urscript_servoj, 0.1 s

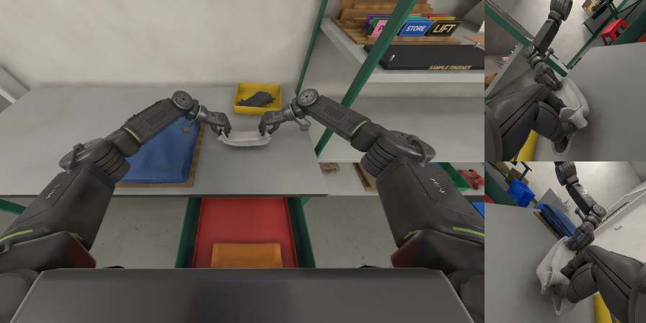R joints 71 29 -79 57 128 -61 -84, 610 -91 207, 8 28 -96, -3 96 27, 8, tips 12 23 104, 18 44 106, 4 43 108, -10 39 102, -24 40 92. L joints 66 28 -70 61 117 -61 -77, 604 67 206, 9 -27 -96, 2 96 -27, 6, tips 12 -24 104, 18 -43 106, 2 -42 107, -11 -39 103, -23 -40 92. Torso joints 663. Base. Head 0 54. Camera 128 0 685, 58 0 -82, 0 -100 0
servoj([1.2443, 0.5148, -1.3854, 0.9898, 2.2299, -1.0703, -1.4655]) # right
rq_move(230) # right
set_thumb([0.012, 0.023, 0.104]) # right
set_index([0.018, 0.044, 0.106]) # right
set_middle([0.004, 0.043, 0.108]) # right
set_ring([-0.010, 0.039, 0.102]) # right
set_little([-0.024, 0.040, 0.092]) # right
servoj([1.1592, 0.4882, -1.2302, 1.0615, 2.0462, -1.0629, -1.3497]) # left
rq_move(237) # left
set_thumb([0.012, -0.024, 0.104]) # left
set_index([0.018, -0.043, 0.106]) # left
set_middle([0.002, -0.042, 0.107]) # left
set_ring([-0.011, -0.039, 0.103]) # left
set_little([-0.023, -0.040, 0.092]) # left
set_torso([0.663])
set_base([0.000, 0.000, 0.0000])
set_head([-0.0015, 0.9510])

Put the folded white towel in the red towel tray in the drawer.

servoj([1.2344, 0.6082, -1.3984, 1.1741, 2.2078, -1.0047, -1.3841]) # right
rq_move(255) # right
set_thumb([0.017, 0.060, 0.088]) # right
set_index([0.015, 0.020, 0.094]) # right
set_middle([0.005, 0.029, 0.100]) # right
set_ring([-0.009, 0.034, 0.100]) # right
set_little([-0.023, 0.040, 0.092]) # right
servoj([1.1389, 0.5681, -1.2391, 1.2266, 2.0243, -1.0192, -1.2628]) # left
rq_move(254) # left
set_thumb([0.016, -0.057, 0.089]) # left
set_index([0.015, -0.021, 0.094]) # left
set_middle([0.005, -0.028, 0.099]) # left
set_ring([-0.010, -0.039, 0.102]) # left
set_little([-0.024, -0.040, 0.092]) # left
set_base([0.000, 0.000, 0.0001])
